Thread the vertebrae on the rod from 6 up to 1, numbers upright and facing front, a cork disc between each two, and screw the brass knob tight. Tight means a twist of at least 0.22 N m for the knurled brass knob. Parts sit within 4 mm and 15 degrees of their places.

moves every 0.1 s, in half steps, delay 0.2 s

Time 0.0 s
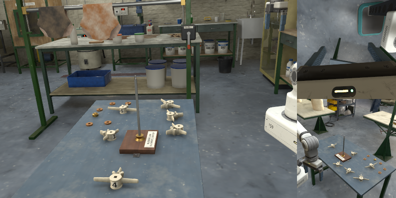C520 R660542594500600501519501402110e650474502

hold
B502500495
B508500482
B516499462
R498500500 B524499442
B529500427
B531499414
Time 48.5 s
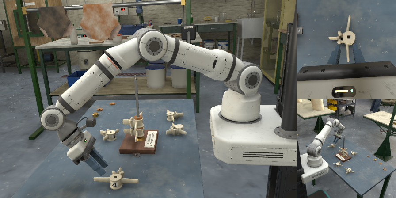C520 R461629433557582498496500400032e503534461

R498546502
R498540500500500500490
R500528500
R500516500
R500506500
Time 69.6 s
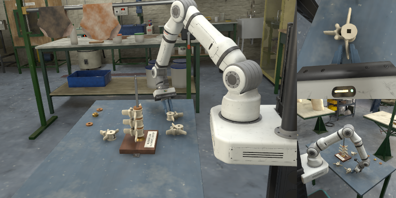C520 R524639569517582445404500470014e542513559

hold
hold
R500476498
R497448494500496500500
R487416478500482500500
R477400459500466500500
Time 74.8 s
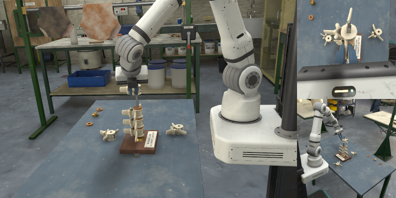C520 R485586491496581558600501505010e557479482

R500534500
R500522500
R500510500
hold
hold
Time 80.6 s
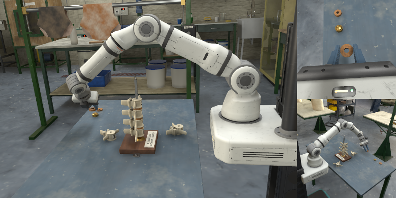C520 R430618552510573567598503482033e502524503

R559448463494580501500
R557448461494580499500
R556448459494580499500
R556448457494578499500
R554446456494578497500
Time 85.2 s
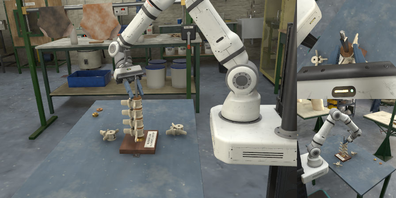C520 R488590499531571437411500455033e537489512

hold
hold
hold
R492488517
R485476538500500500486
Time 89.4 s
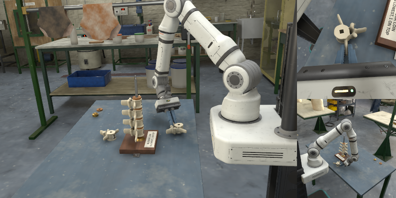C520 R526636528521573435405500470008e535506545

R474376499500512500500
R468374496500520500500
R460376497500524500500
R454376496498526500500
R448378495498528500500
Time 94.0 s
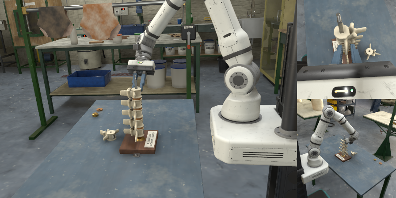C520 R487587510480574436403495524021e557480513

R504482513
R504462531500500500532
R492452563500502500500
R474458592500504500500
R454484609500512498500
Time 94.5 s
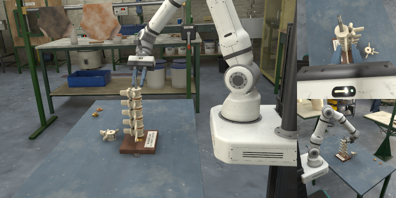C520 R487583513480574436403495525024e559479513

R440508611502518498500
R432528608502526498500
R428540606502532498500
R427550602500534498500
R427554598500536500500
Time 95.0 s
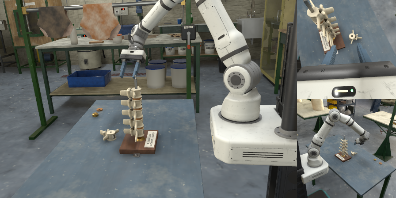C520 R474581543471575440408496539053e551486525

R425560595500536500500
R426562593500536500500
R426566591498536500500
R424568587498536502500
R427572585498534504500
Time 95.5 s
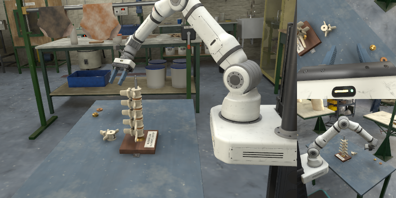C520 R455596568455575451424498565053e539500541

R427574584498534504500
R427576582496534503500
R427578580496532503500
R430580574498526504500
R437578565498518504500
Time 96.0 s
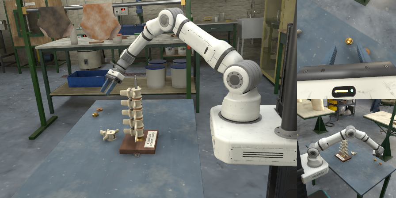C520 R436614590441572463447500585053e528521554

R454562543500510502500
R473542523
R487518506
hold
R498500500
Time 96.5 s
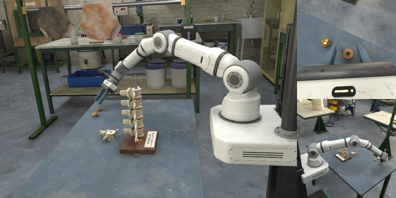C520 R425630603437571469456500590053e520545562

hold
R500504500
R502518500
R504534502
R504542502
R502540500500502500490
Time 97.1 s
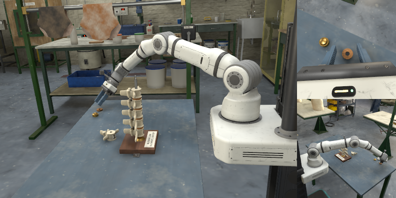C520 R425633603437571469456500590053e520547562

R500528498
R500516498
hold
hold
R500500500500500500460
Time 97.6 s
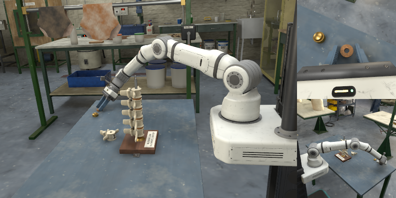C520 R425640603436571470457500590043e519552563

R500500500500500500460
R500500500500500500465
hold
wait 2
R502478500
R505452495500498500500
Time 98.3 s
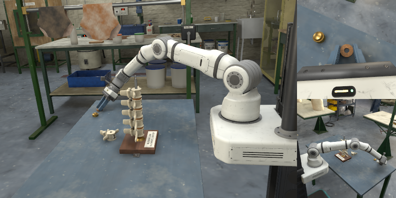C520 R425640603436571470457500590034e519553563

R515420476500496500500
R528404455500492500500
R540400437500486500500
R550408426500482498500
R557418416500478498500
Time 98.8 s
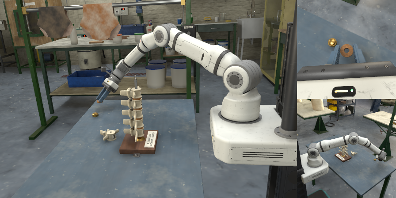C520 R429624597437571468454499589034e522538560

R561422413500478498500
R564426411498478498500
R566428410498476498500
R566430408500476500500
R566432408500476500500
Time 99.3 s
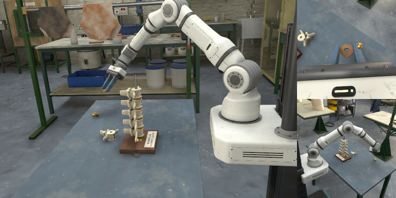C520 R444603575445572457439500579034e531511548

R568434406498476500500
R570438406498478500500
R571438404498478500500
R571440404498478500500
R569442404498482500500
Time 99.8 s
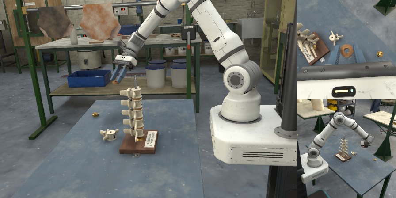C520 R461586550454571447424499565034e544492533

R568444406498488500500
R569444404500492500500
R569448404
R567452404
R562456407
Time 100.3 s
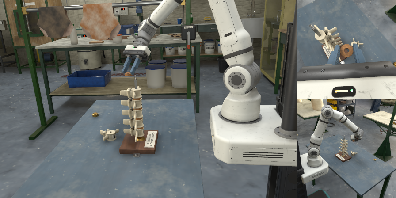C520 R479571525460571442417499556034e562479514

R545468429
R528482453
R511494479
hold
R500500500
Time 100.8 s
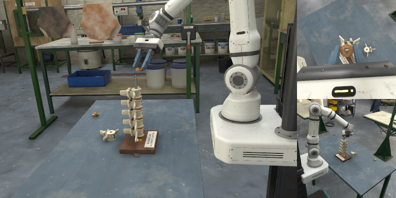C520 R491563507460571442417499556034e581473499

hold
R498500498
R493500489
R486502480
R481504473
R479504471
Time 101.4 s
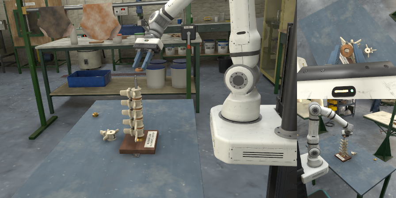C520 R490563505460571442417499556034e582473498

R485504478
R490506487
R495510493
R498516498
R500520500
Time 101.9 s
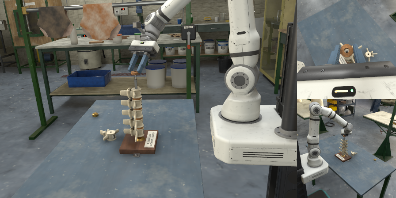C520 R486564500460571442417499556034e580473498

R502524500
R500528500
R500532500
R500540500
R500544500
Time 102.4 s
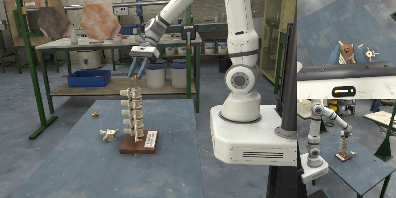C520 R486571500460571442417500556034e577474500

R500534500
R500524500
hold
hold
hold
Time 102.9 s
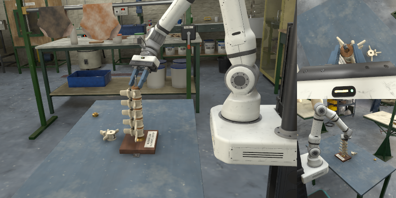C520 R486579499460571442417499556034e571475503

hold
R500502500
R500504500
R500500500
hold
R500500500
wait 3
R500500500500500500513
hold
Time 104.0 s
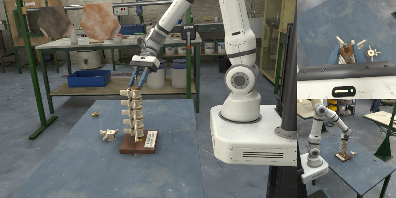C520 R486579500460571442417500556034e571475503

hold
R500498500
hold
hold
R502498502
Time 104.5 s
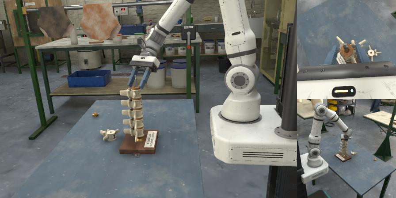C520 R486579500460571442417500556047e571475503

R510488515
R518476535500500500485
R506468565
R485472589
R452498593
R429528580500500498500
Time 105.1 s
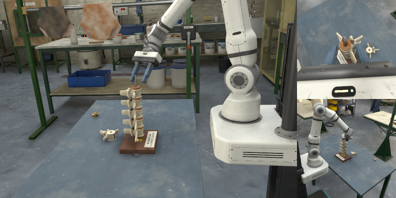C520 R488575507460571442417499556043e573475503

R421562554504500497500
R425586533509500495500
R438602514511500493500
R449612502511500493500
R460620495511500493500
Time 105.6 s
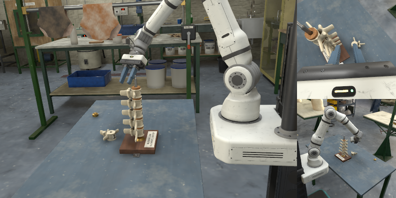C520 R474582524462573443417500556032e554482517

R469622490511500493500
R476620485511500495500
R482614484508502497500
R490588487506502497500
R493554491
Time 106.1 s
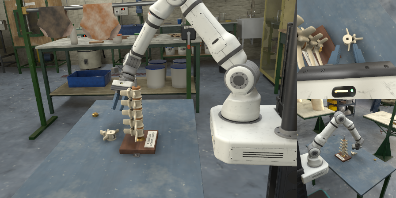C520 R461615524468580450417501555032e532496524

R499524496
hold
hold
R500498500
hold
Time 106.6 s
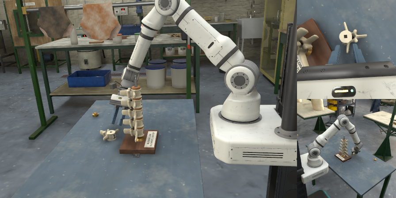C520 R460629522468582453417500556032e525503526

hold
R500518500
R500536502
R500544502
R500538502500500502490
R502526500
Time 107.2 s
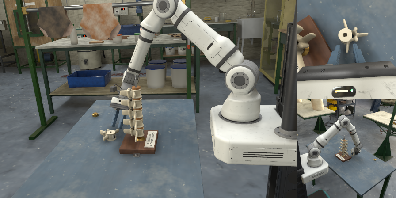C520 R460634522468582452417500556032e523506527

R500516500500500500500
R500506500
hold
R500500500500500500478
hold
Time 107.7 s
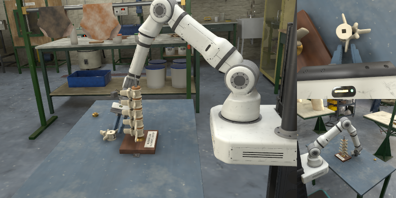C520 R460639522468582452417500556022e519510529

hold
hold
hold
hold
R500478500
R500452502
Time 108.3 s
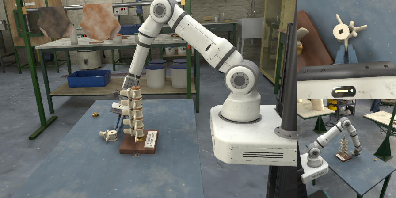C520 R460639522468582452417500556008e519510529

R495416511
R490394519
R489380521
R496378514
R505378507500496500500
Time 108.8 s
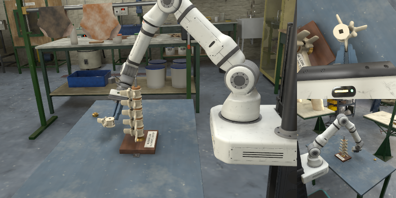C520 R458620525468582453417500556008e527501526

R512378498500492500500
R524380489500486500500
R533382480498478500500
R542386471498474500500
R549394462498474500500
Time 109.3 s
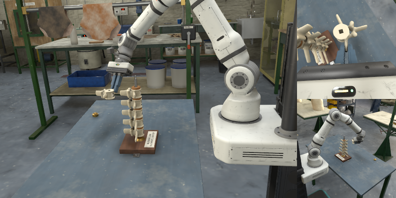C520 R461588524471582451413499550008e543487518

R560404453500476500500
R565416450500478498500
R555444461498486498500
R537474474498494500500
R520492488498498500500
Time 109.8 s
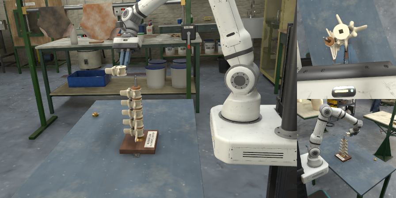C520 R476563514483582446405500530008e561478508

hold
hold
hold
hold
R510502499
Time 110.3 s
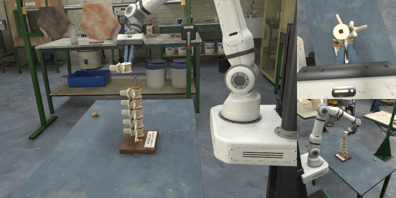C520 R479561511484582445404500529008e566476505

R523502497
R531504496
R533504496
R527508497
R516508498
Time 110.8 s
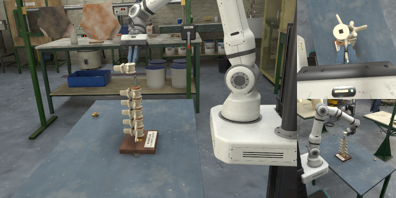C520 R484562511483582445404500529008e569476504

R508512499
R502514500
R500518500
R500522500
R500524500
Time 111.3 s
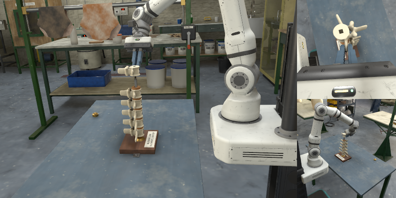C520 R487565510484582445404500529008e571475503

R500528500
R500532500
R500536500
R500530500
R502522500
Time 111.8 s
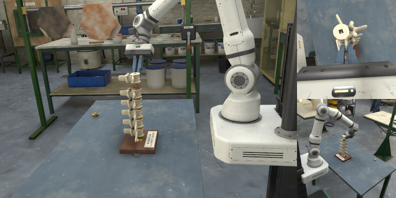C520 R487572510484582445404500529008e568476505

R502512500
hold
R500502500502500500500
hold
hold
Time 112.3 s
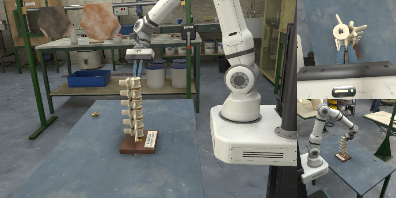C520 R487576510483582445404500529008e566476506

R500500500500500500513
hold
R500498500
R500498500
hold
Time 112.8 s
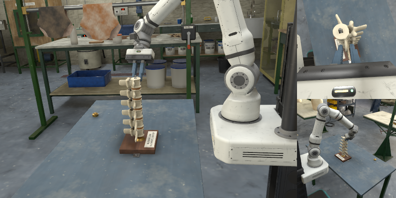C520 R487576510483582445404500529021e566476506

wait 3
R503478510
R503458527502498500531
R490450559504490502500
R471458587507478505500
R451488601513462508500
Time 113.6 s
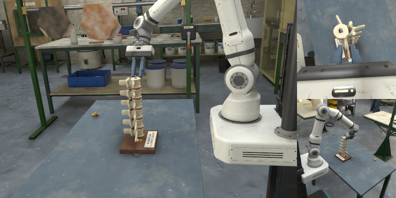C520 R488572513483582445404499529021e568476506

R442518593519446510500
R439540581523436513500
R438548575524434515500
R439554569524432517500
R439558565522430517500
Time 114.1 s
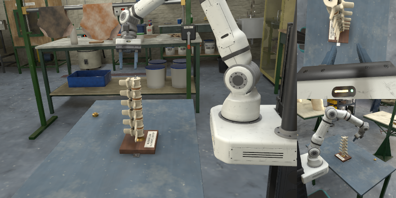C520 R476570536496588453401491490052e551483518

R440564563522430517500
R438566561520430517500
R438566557520428517500
R436568556518428516500
R437570553516428516500
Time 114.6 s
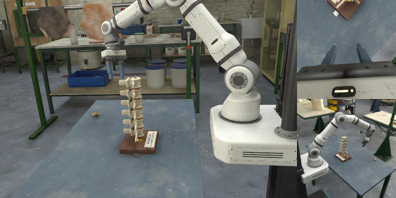C520 R460586554507596472428486432052e532497526

R437572551516428514500
R435572548514428514500
R436574546512428514500
R436576546510430513500
R436580544509432511500
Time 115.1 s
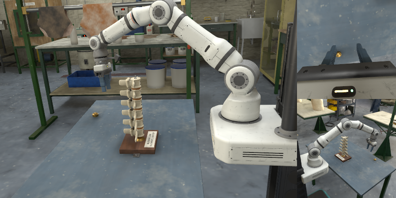C520 R444604568507599491486492401052e517514531

R434586544505444509500
R436588540503458506500
R454570528501476504500
R474546515
R489520505502498502500
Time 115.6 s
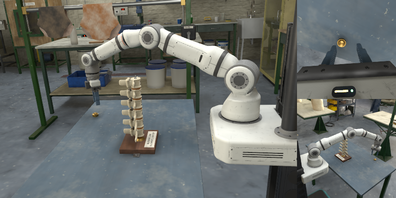C520 R428625580501600499539499408052e505539538

hold
hold
hold
R500518502
R502538502
